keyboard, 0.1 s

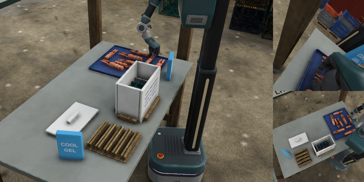R 169 1033 1905, -1 100 -2, 89 0 -45, 10, tips 15 29 124, 15 64 126, 7 43 70, -10 40 63, -21 40 56. Base. Camera 1063, 2 58 81, 100 -4 0

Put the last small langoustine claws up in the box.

> a3 r20 s6 k1 j1 x10
